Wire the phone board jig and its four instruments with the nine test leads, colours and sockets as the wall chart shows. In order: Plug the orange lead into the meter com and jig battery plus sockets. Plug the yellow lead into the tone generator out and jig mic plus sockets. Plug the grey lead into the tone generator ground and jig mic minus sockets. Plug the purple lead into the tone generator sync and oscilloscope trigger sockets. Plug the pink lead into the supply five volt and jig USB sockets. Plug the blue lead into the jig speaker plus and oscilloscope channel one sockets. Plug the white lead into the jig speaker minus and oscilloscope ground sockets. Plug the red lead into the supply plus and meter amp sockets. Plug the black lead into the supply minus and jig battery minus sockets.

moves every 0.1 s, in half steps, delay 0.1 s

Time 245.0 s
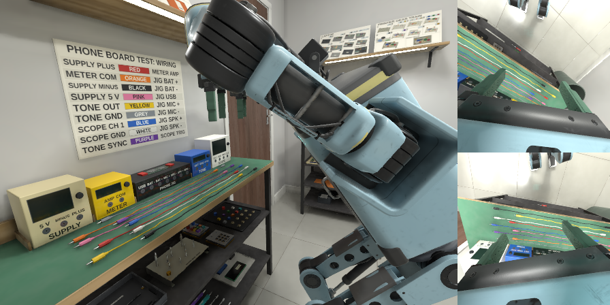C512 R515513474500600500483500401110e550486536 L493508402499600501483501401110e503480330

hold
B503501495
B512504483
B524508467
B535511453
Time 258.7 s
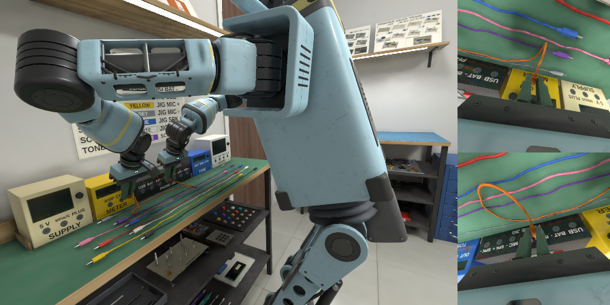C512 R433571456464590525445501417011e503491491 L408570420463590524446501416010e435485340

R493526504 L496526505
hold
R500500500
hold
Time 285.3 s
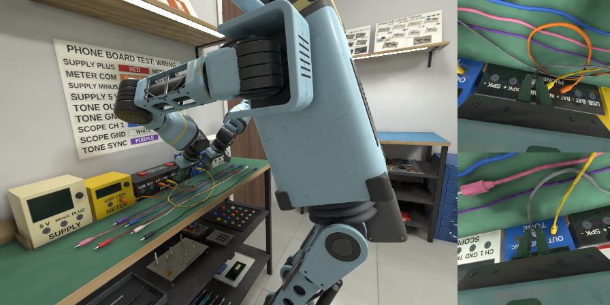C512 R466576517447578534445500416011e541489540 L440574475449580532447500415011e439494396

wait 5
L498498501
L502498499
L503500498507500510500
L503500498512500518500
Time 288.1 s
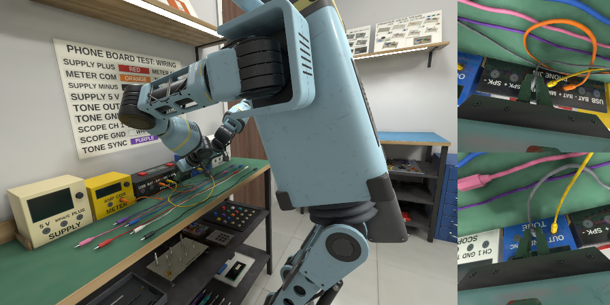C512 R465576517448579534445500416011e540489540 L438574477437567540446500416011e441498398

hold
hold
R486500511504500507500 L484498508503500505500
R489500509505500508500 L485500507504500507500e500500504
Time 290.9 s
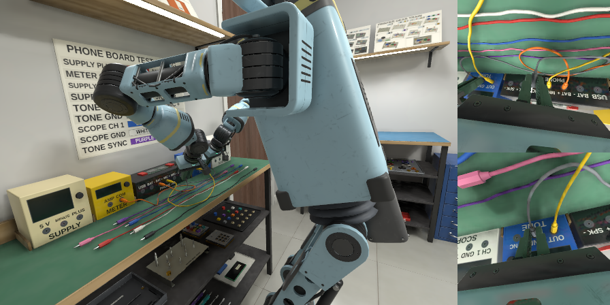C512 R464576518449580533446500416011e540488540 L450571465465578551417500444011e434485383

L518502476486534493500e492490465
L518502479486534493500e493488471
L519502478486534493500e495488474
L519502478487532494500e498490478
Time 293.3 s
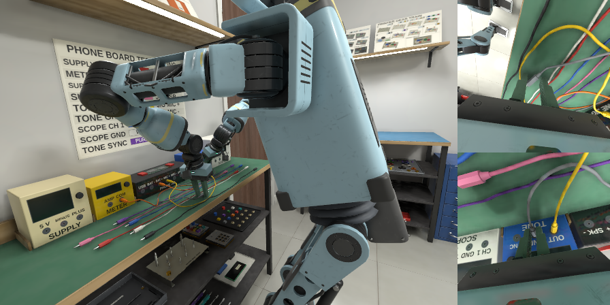C512 R464576518449580533446500416011e540488540 L469582445508597522408499538026e433487376

L496468500
L496478500
hold
hold
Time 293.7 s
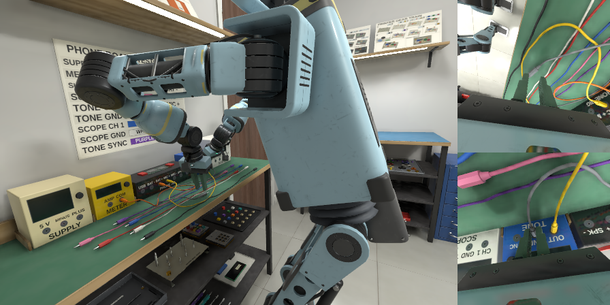C512 R464576518449580533446500416011e540488540 L469575445508597522408499538022e432483375

hold
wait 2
L493504504
hold
hold
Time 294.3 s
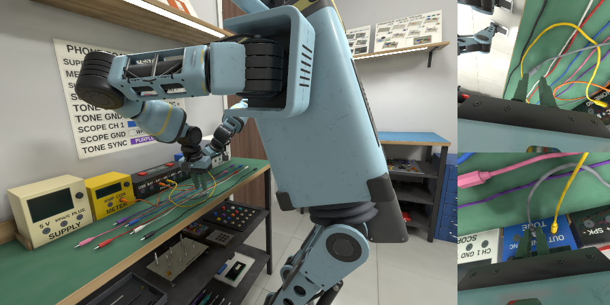C512 R464576518449580533446500416011e540488540 L468576445508597522408499538022e432483375

hold
L497502502503508498500
L497502502507518496500
L497502502508524495500
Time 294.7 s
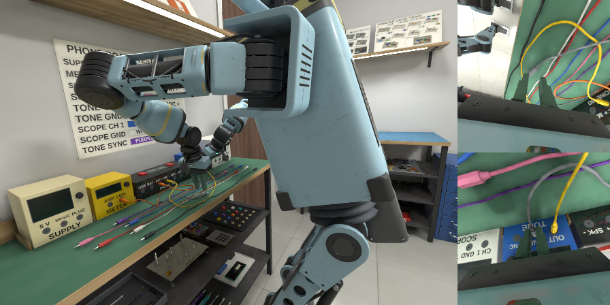C512 R464576518449580533446500416011e540488540 L469576445510597523409499542022e432483374

L499502503508528495497
L499504503510530493500e500498488
L499504503510530493500
L498504504509530492500
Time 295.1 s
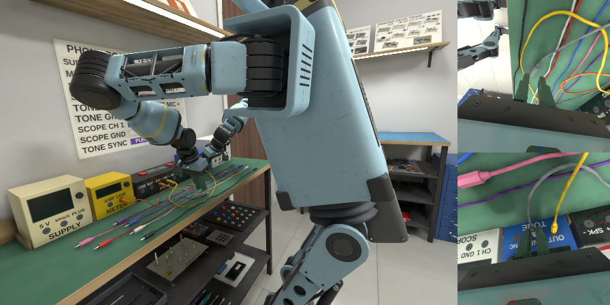C512 R464576518449580533446500416011e540488540 L469576445520594527422498563019e432483371

L498506501508530490500
L498508501508528490500
L499510503507524493500
L499518503504514495500
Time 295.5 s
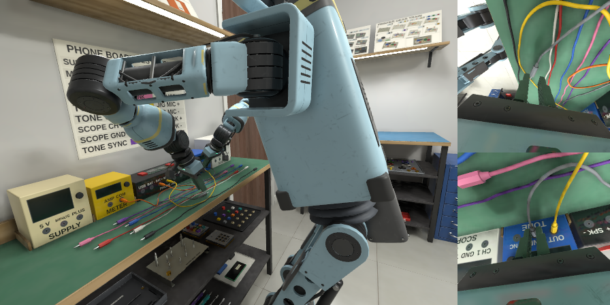C512 R464576518449580533446500416011e540488540 L470577445532591527437499578019e432487368

L497526502
L497528502500502500500
L497526502e502508511
L496520500
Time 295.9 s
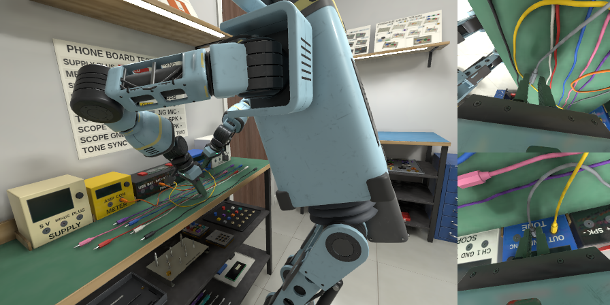C512 R464576518449580533446500416011e540488540 L470582446533591527439499579019e432491370

L496512500
hold
L497506502499500498481
hold
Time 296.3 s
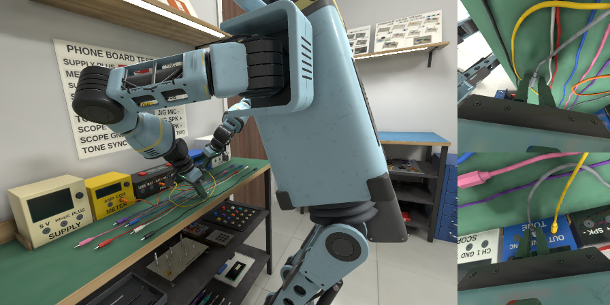C512 R464576518449580533446500416011e540488540 L470583446533590527439499579014e432491370

hold
hold
hold
hold
L485490488500496500500
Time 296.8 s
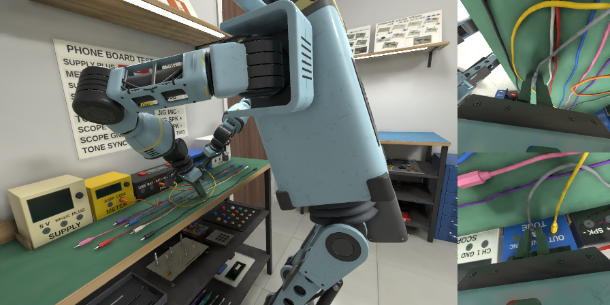C512 R464576518449580533446500416011e540488540 L469583446533590527439499579011e432491370

L473472480500492500500
L470464491500482500500
L475470506499472498500
L480474517499466498500
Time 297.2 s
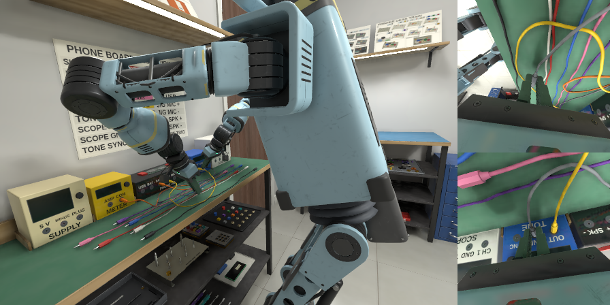C512 R464576518449580533446500416011e540488540 L465577443530590531429499571011e432487363

L481478522500464500500
L481478522500464500500e499496491
L481480522500464500500
L482482524500464500500
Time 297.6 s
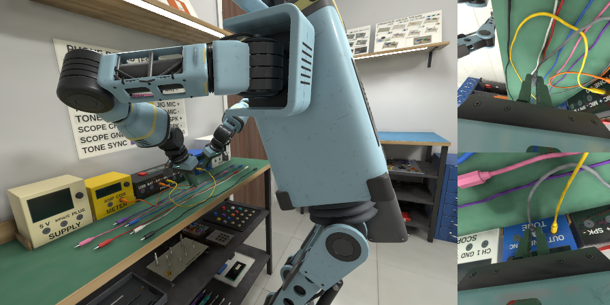C512 R464576518449580533446500416011e540488540 L462572447521590537414499551011e432485362

L483482525500464500500
L482486524499464498500
L481490522499464498500
L481494522500464500500
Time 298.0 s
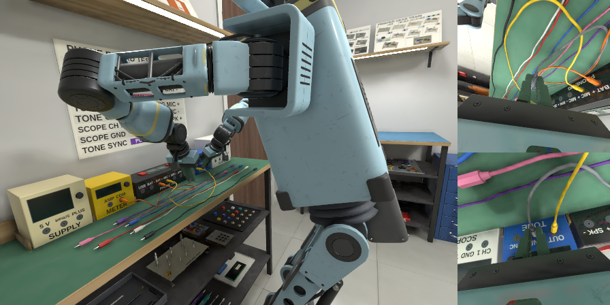C512 R464576518449580533446500416011e540488540 L458568452509590542403500523011e432485364

L484494523500464500500e500504514
L484498523500464500500e501506521
L482498524500464500500
L482502524502462499500
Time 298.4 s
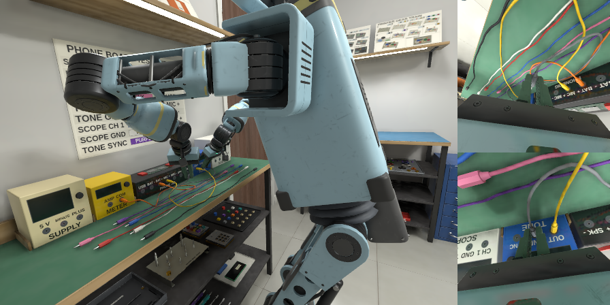C512 R464576518449580533446500416011e540488540 L455566457498590543400499496011e432486367

L482502524502462499500
L482504524500464500500
L482502524500464500500
L482504521500464500500e503508531
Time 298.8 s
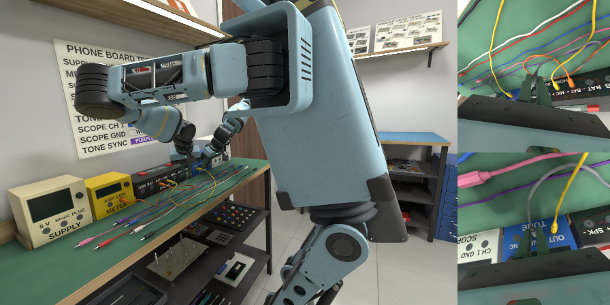C512 R464576518449580533446500416011e540488540 L452566461487590542404500471011e432489371

L481502522500464500500
L482502524500464500500
L482502524500464500500
L481504522500464500500
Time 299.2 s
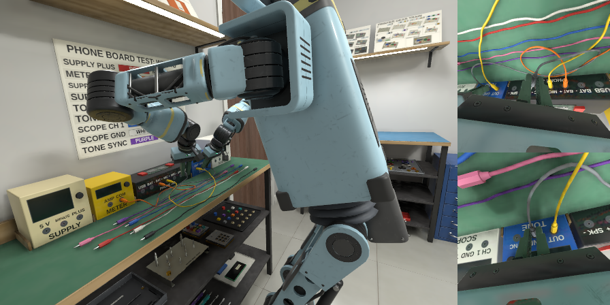C512 R464576518449580533446500416011e540488540 L448566466475590537418500443011e434493379

L482504521500464500500
L482504524500464500500e511506538
L482508524500466500500e513506539
L477518524500468500500
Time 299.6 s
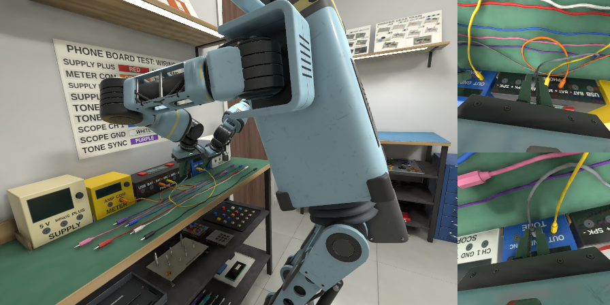C512 R464576518449580533446500416011e540488540 L445567471466590529436501423011e436495387

L476528522500472500500
L482538516500484500500
L486540511
L491528504
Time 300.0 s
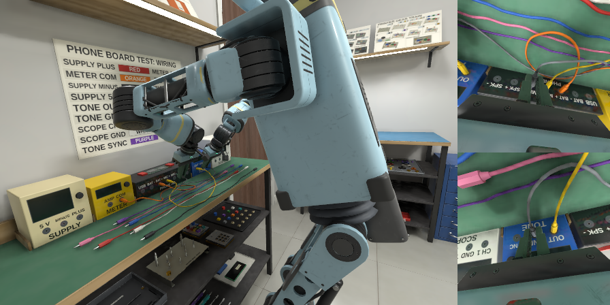C512 R464576518449580533446500416011e540488540 L442573474463590524447500415011e438499392

L495510503
hold
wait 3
L495504503499500498500
L492504505
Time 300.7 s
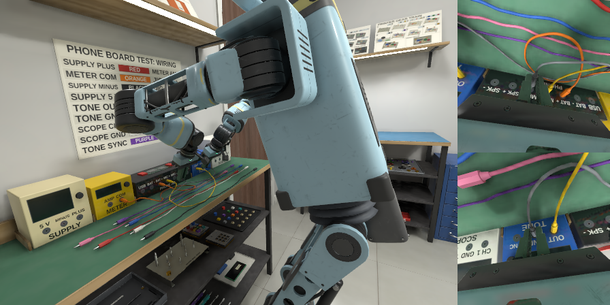C512 R464576518449580533446500416011e540488540 L442575474463590524447501415011e439501392

L488502508499500498500
L485502510
L483502511
L485502510
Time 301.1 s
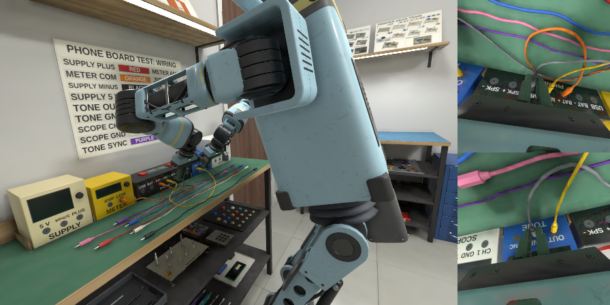C512 R464576518449580533446500416011e540488540 L439575476463590524447501415011e439501393

hold
hold
R476498515 L489502505
L485504507
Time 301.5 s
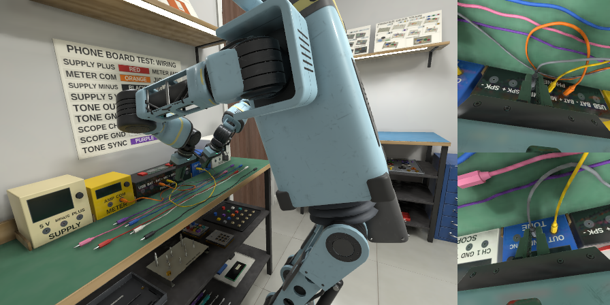C512 R464576518449580533446500416011e540488540 L439575476464590523447501415011e439501393

hold
hold
L492504503e498492501
L497504499500500500500
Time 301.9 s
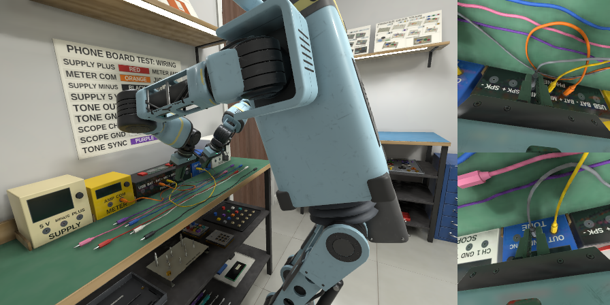C512 R464576518449580533446500416011e540488540 L439575476464590524447501415011e439500394

L500504500498500497500
L500504500495500492500
L493504504
L485502507
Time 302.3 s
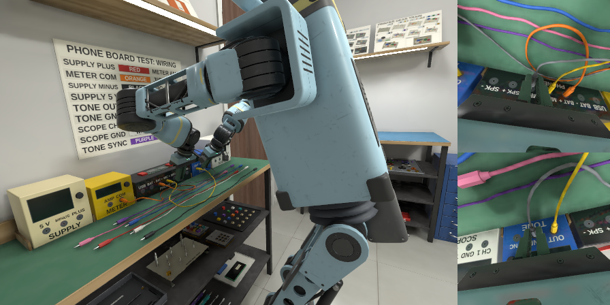C512 R464576518449580533446500416011e540488540 L439575476467592521447501415011e439500394

L487502506
L487502506
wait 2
L494502502
L499502498
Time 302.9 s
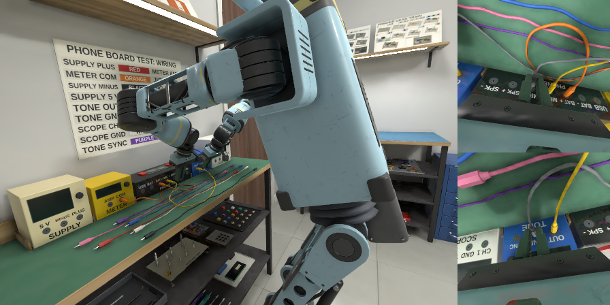C512 R464576518449580533446500416011e540488540 L439576476468592521447501415011e439500394

L499500498507500510500
L498498501510500515500
L492498505508500512500
L487500509
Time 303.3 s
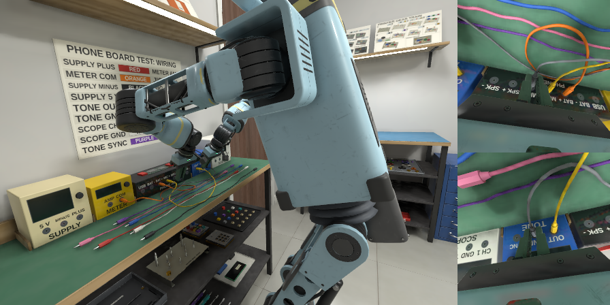C512 R464576518449580533446500416011e540488540 L439575476461588526447501416011e439501393

L490504507
hold
hold
L495502503
L500502500499500498500
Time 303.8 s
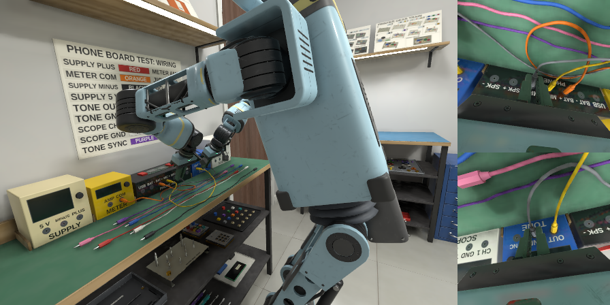C512 R464576518449580533446500416011e540488540 L439575476460588526447500415011e439501393

L500504500493500490500
L499506498488500482500e500490507
L498506501486500478500
L497506502487500480500
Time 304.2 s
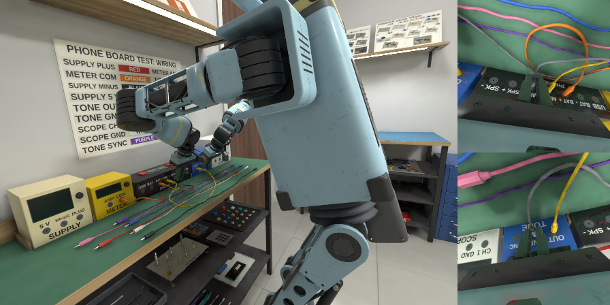C512 R464576518449580533446500416011e540488540 L439575476468592521447500415011e439500394

L493504504491500487500
L488502508
L490502507
hold
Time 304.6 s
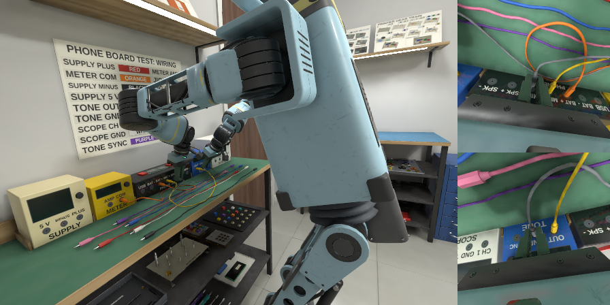C512 R464576518449579533446500416011e540488540 L439576477475596516447500415011e440500396

L493502504
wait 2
L490502507
L487502509
L483502511
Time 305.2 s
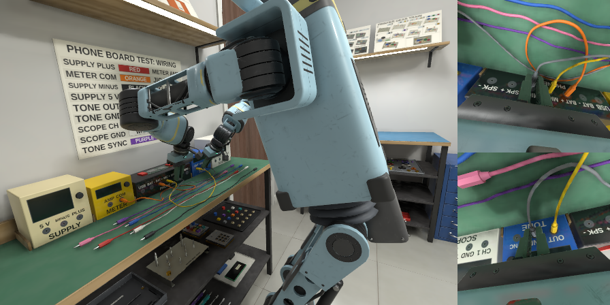C512 R464576518449580533446500416011e540488540 L438576477475596516447500415011e440500396

L483502511
L482502512
L478502514
L475502516
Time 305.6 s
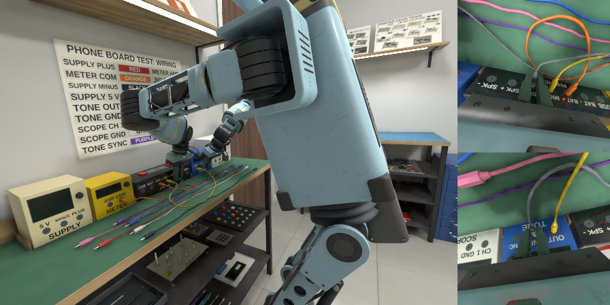C512 R464576518449579533446500416011e540488540 L437575478476596515447500415011e441500397

L478502514
L476502515
hold
hold
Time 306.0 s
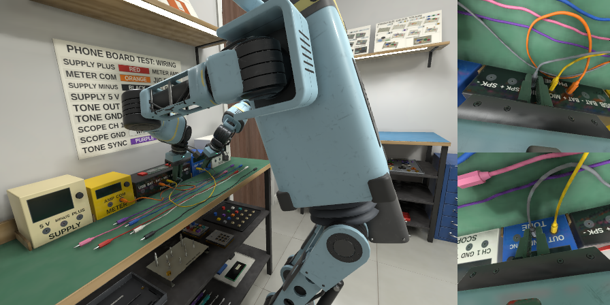C512 R464576518449579533446500416011e540488540 L436575478477596514447500415011e441500398

R485498510 L487502509
R493498504503500508512e500500500 L493502504505500504512
R495498503e500498500 L495502503
R497500502502500503500e500502500
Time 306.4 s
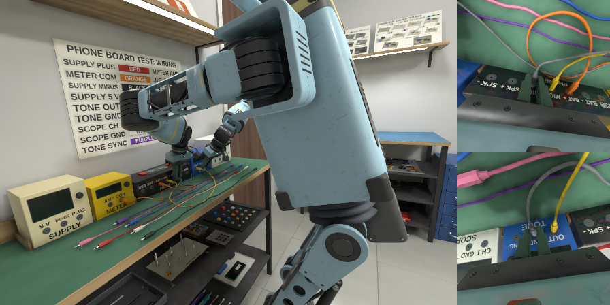C512 R463575519447578534446500416023e539488540 L435575479476596515447500415023e440500397

hold
R503494498 L500494500
R511474495500502500500 L502472496e494478494
R521454491500506500500 L505450490501496502500e490466488
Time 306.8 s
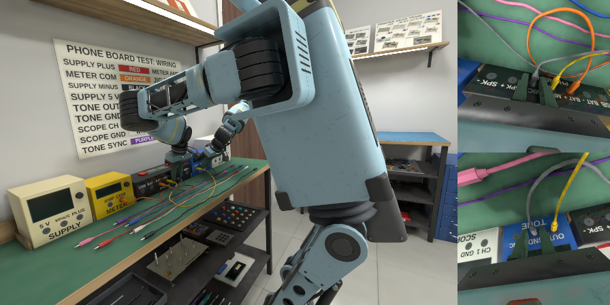C512 R465574518447578535445500416023e540487540 L436573478476596516447501415023e440499396

R529456498499518498500 L499450469501486502500e485468474
R534472509497528495500 L490468452501474502500
R530486517497534495500 L480482444501466502500
R526496519495536496500 L478494443501464502500
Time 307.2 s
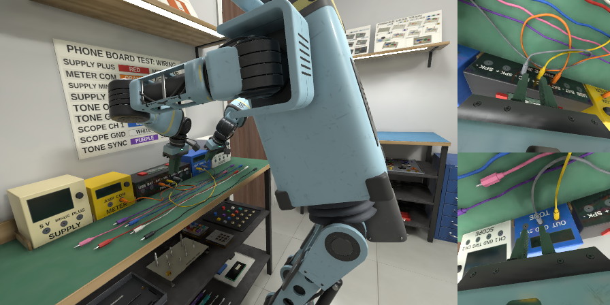C512 R471566519456579542431500428023e542483541 L434565469472595513462501407023e437494389

R526500519495536496500 L478500443499464503500
R526498521496536498500 L479500442499464503500e490496466
R525500520496536498500 L479500445499466503500e490494466
R525500520495536496500 L478500443499466503500e492496465
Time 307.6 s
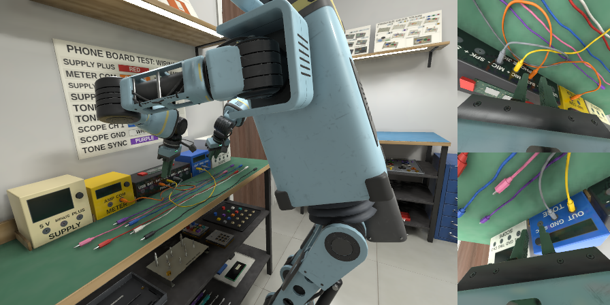C512 R477566524471582550414500450023e542484541 L429565457467594505488501401023e434493381

R525500520495534496500 L478500443499464503500
R526500521496534498497 L478500443499464503500
R526502521494536499497 L479502442498464504500
R525500520494536499500 L478498443498464504500
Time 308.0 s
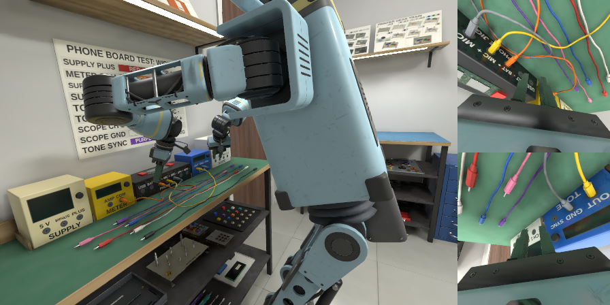C512 R483566528486584552403500474020e543485542 L424566444465594495516501401023e433494373

R526500521494534499500 L478498443499466503500
R525502520494534499500 L478500443499466503497e497496466
R527506520494536499500 L478502443498464504500e497494469
R525508520493536500500 L478500443498464504500e499498469
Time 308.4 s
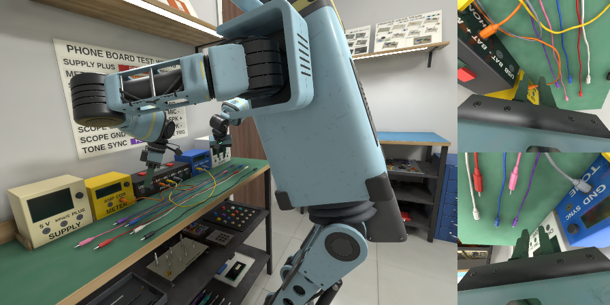C512 R488567532501586550400500501020e545487543 L419565431466593485542501409020e432493365

R526510521494534502500 L478500443498466504500e500500467
R526512521496534500500 L478502443499466503500e501500468
R526520519496534500500 L479512442498464501500
R523518521494536502500 L478516443497464502500
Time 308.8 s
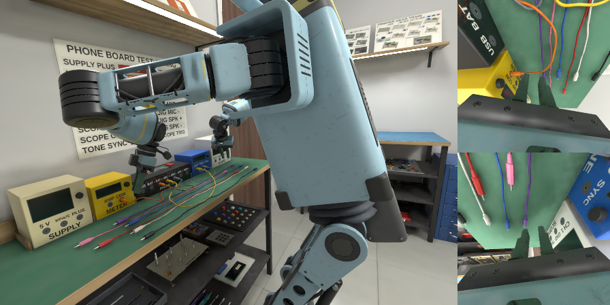C512 R494570537513588545404500527020e548489544 L415566418469592476564501424020e432494358

R526522521494536502500 L478528443497464502500
R525524520495534503500 L480536446497466502500
R520522516497528502500 L482536454497472502500
R515518512497520502500 L487530465498480501500
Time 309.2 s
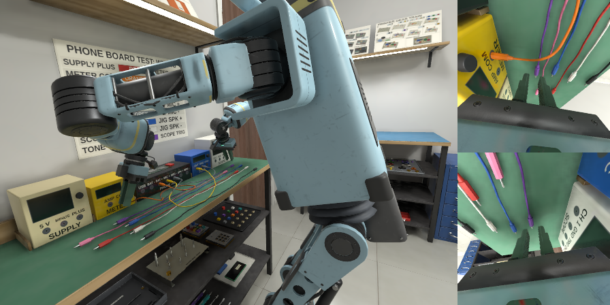C512 R499575541522590537414500551020e552493545 L410574407476591466582501442020e433498353

R509510506498510501500 L494516483500490500500
L498504494
L500500500
hold
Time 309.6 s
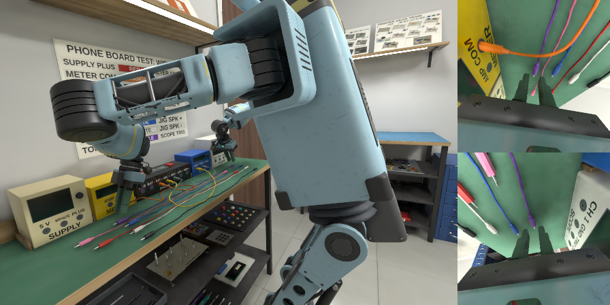C512 R500576542523591535416500555020e553493546 L409576404477591465584501446020e434499352

hold
hold
L502498499
L504498500
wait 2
